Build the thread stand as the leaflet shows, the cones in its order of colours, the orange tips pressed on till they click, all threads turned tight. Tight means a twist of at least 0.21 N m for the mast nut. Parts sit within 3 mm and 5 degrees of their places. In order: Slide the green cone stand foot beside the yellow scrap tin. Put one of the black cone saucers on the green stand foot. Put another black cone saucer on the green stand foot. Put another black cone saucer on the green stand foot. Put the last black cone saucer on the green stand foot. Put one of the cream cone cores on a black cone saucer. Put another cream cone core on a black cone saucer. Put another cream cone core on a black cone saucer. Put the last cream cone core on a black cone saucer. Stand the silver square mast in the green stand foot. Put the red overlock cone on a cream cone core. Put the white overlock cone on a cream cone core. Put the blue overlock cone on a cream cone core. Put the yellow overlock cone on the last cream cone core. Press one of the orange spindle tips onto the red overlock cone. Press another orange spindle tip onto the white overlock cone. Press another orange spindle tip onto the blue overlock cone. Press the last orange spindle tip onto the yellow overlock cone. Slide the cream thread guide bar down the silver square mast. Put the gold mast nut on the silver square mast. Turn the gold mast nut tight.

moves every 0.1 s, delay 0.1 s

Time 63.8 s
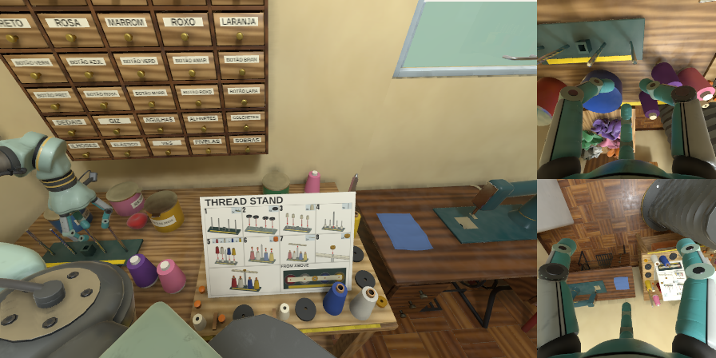C540 R615532247500600500417500556142t500418647i571541647m429541647e623504185 L374627349501599489586505551043t500530647i525485646m475485646e371545288

L439520515498496501500
L447534512
L462543508
L475546505
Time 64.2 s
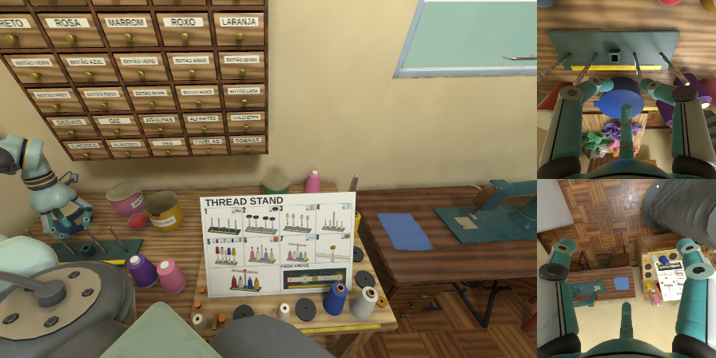C540 R615532247500600500417500556142t500418647i571541647m429541647e623505185 L355634354502599486584506554045t500531647i526485646m474484646e374549298

L486539502
L493530500
L497517499
L499508499
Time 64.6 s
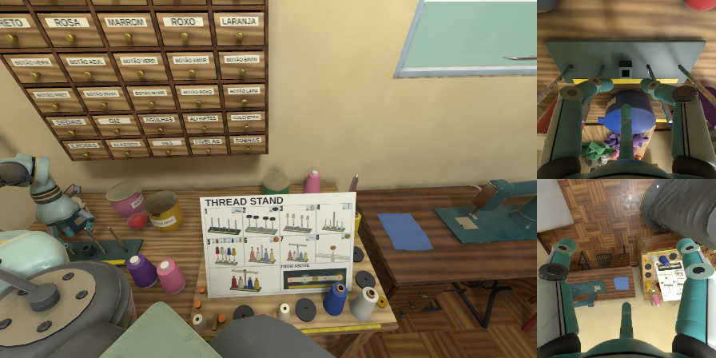C540 R615532247500600500417500556142t500418647i571541647m429541647e623505185 L350647355501599486584507554045t500531647i526485646m473484646e378555307

hold
hold
hold
hold
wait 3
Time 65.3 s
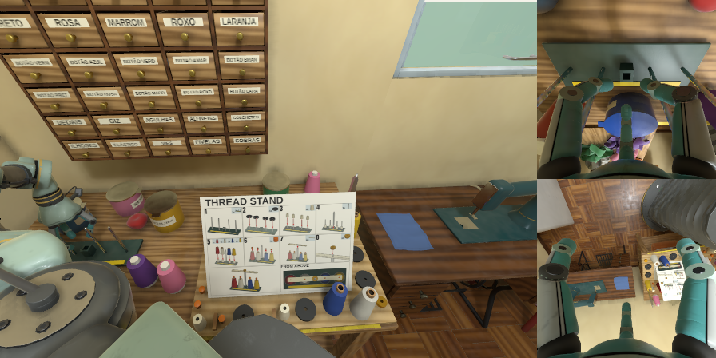C540 R615532247500600500417500556142t500418647i571541647m429541647e623505185 L350649355501599486584507554045t500531647i526485646m473484646e379556308

L501497498
hold
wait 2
L501504498
L501509498
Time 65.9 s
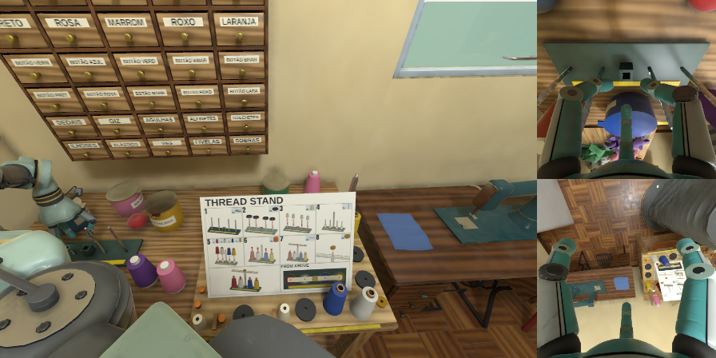C540 R615532247500600500417500556142t500418647i571541647m429541647e623505185 L350648355501599486584507554045t500531647i526485646m473484646e379556308

L501515499
L500519499500500500500
L500522499
L500523499
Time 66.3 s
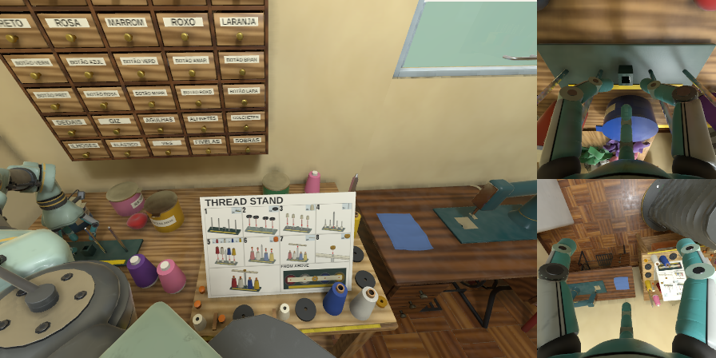C540 R615532247500600500417500556142t500418647i571541647m429541647e623505185 L350653355501599486584507554045t500531647i526485646m473484646e380558311

L500521498500500500500
L499519498
L499515498
L500512499
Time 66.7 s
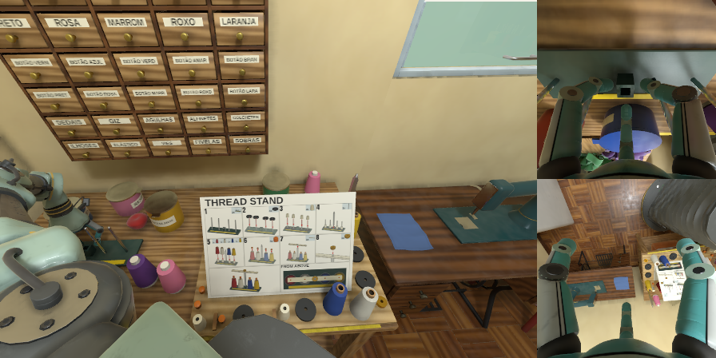C540 R615532247500600500417500556142t500418647i571541647m429541647e623505185 L350660354501599486584507554045t500531647i526485646m473484646e385561317

L500507499
hold
hold
hold
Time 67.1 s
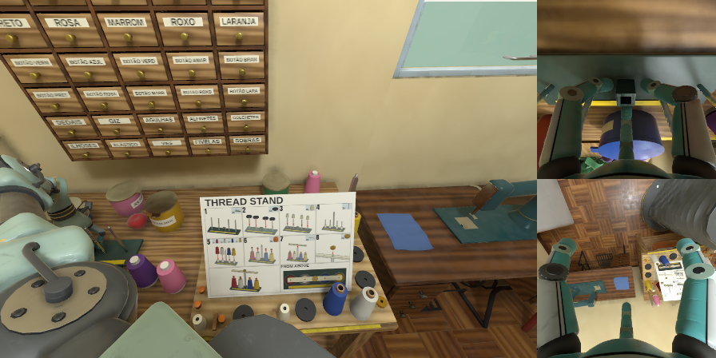C540 R615532247500600500417500556142t500418647i571541647m429541647e623505185 L350664354501599486584507554045t500531647i526485646m473484646e388564321

hold
Lt500496500i497502500m503502500
Lt500495500m504503500
Li496502500
Lt500495500i496502500m504503500
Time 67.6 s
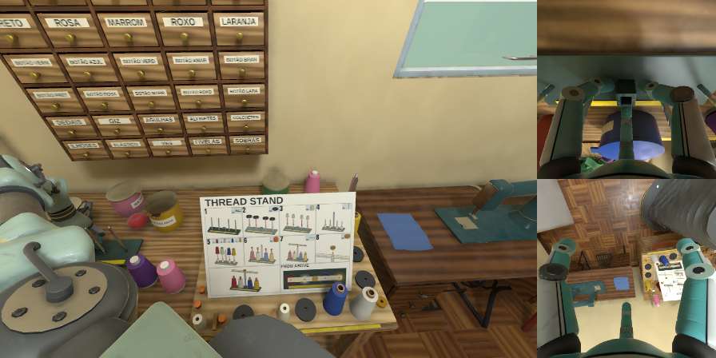C540 R615532247500600500417500556142t500418647i571541647m429541647e623505185 L350664354501599486584507554039t500527647i524486646m476486647e388564321

Lt500495500m504502500
Lt500495500i496502500m504502500
Lt500495500i496502500m504502500
Lt500501500i501500500m504502500
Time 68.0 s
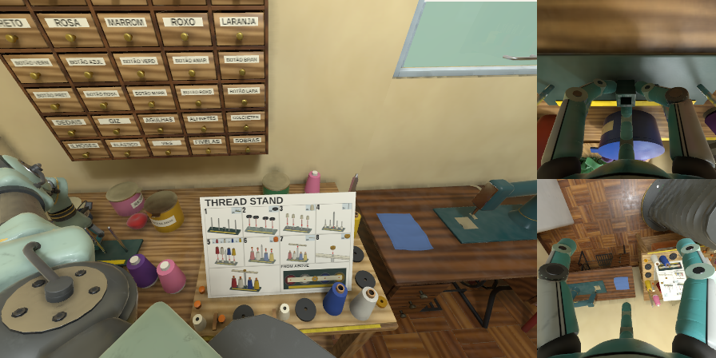C540 R615532247500600500417500556142t500418647i571541647m429541647e623505185 L350664355501599486584507554030t500522647i521488646m480489647e388564321

Lt500501500i501500500m504502500
L500498498m504502500
Lm504503500
Lt500495498i494503498m505503497
Lt500487494i484509492m515508491
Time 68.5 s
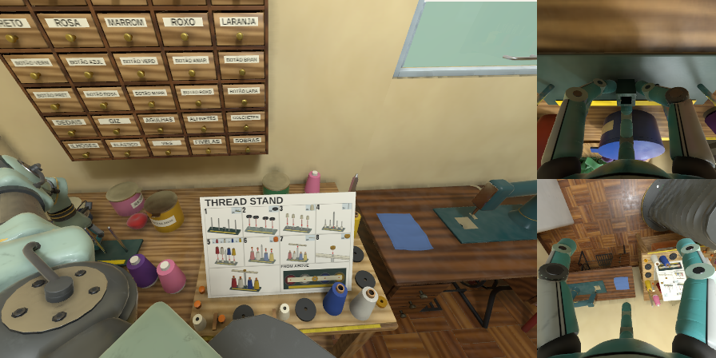C540 R615532247500600500417500556142t500418647i571541647m429541647e623505185 L350664354501599486584507554028t500523647i521488647m484491647e388564321

Lt500484493i481511490m518510489
Lt500483492i480513489m521512487
Lt500481491i477515486m524514484
Lt500478488i474517483m527515480
Lt500475486i471518479m529517477
Lt500473484i468520476m532518474
Lt500472483i467521474m533519472
hold
L502497500
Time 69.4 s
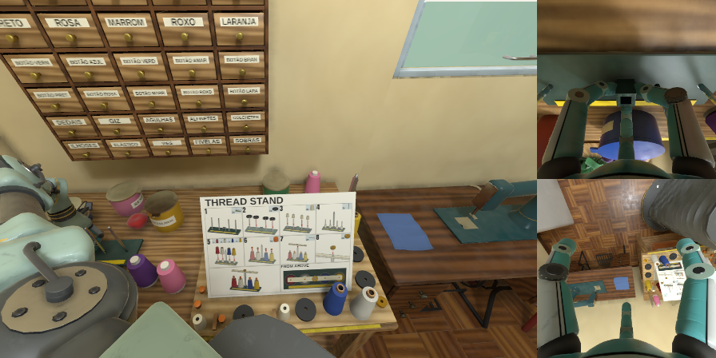C540 R615532247500600500417500556142t500418647i571541647m429541647e623505185 L350664354501599486584507554021t500519645i517488645m487492645e388564321

L505497500
L510497500
L516497501
L523497502
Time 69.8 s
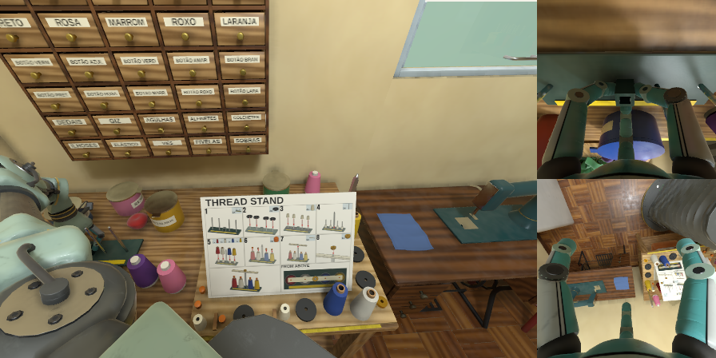C540 R615532247500600500417500556142t500418647i571541647m429541647e623505185 L351664354500599486584507554020t500518645i518487645m488491645e387563320

L530497503500499499500t500475485i467524473m530521472
L531497504i466524473m529521472
L528497504
hold
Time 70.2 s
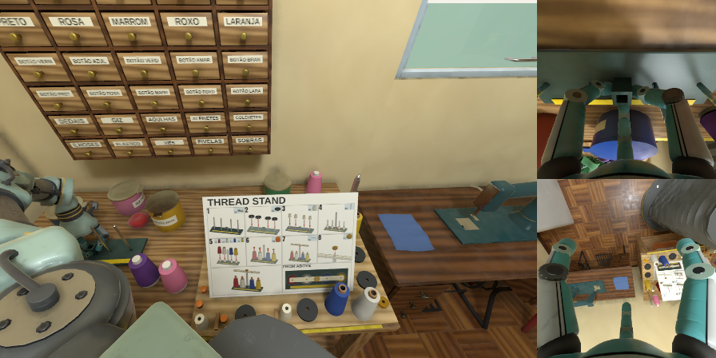C540 R616531247500600500417500556142t500418647i571541647m429541647e625505185 L357664354500599486583508555018t500514643i519484646m492490644e385560316

hold
hold
hold
L523497505500499499500
